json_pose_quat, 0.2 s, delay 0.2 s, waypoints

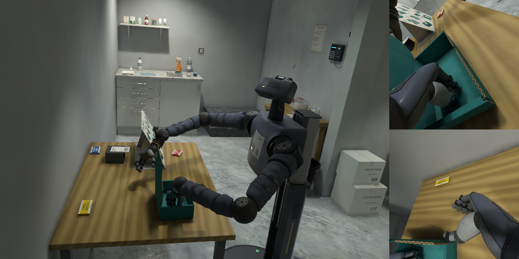R 659 -129 133, -7 86 -50, 95 -10 -30, 62, tips 15 8 125, 21 85 125, 4 86 126, -12 86 121, -27 88 109. L 502 82 16, 0 -1 -100, -6 100 -1, 0, tips 12 -40 121, 22 -46 124, 3 -48 124, -13 -51 122, -28 -53 109. Base. Camera 654 1284 861, -16 -93 -34, -99 14 8
{"right": {"position": [0.659, -0.129, 0.133], "rotation": [0.422, -0.689, -0.524, -0.270], "gripper": 0.062, "thumb": [0.015, 0.008, 0.125], "index": [0.021, 0.085, 0.125], "middle": [0.004, 0.086, 0.126], "ring": [-0.012, 0.086, 0.121], "little": [-0.027, 0.088, 0.109]}, "left": {"position": [0.502, 0.082, 0.016], "rotation": [0.002, -0.028, 1.000, -0.004], "gripper": 0.000, "thumb": [0.012, -0.040, 0.121], "index": [0.022, -0.046, 0.124], "middle": [0.003, -0.048, 0.124], "ring": [-0.013, -0.051, 0.122], "little": [-0.028, -0.053, 0.109]}, "base": [0.000, 0.000, 0.000]}

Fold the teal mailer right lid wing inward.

{"right": {"position": [0.601, -0.111, 0.133], "rotation": [0.420, -0.687, -0.529, -0.269], "index": [0.021, 0.086, 0.125]}, "left": {"position": [0.501, 0.086, 0.006], "rotation": [-0.001, -0.027, 1.000, -0.001], "gripper": 0.001, "thumb": [0.013, -0.042, 0.121], "index": [0.022, -0.049, 0.125], "middle": [0.003, -0.052, 0.126]}}
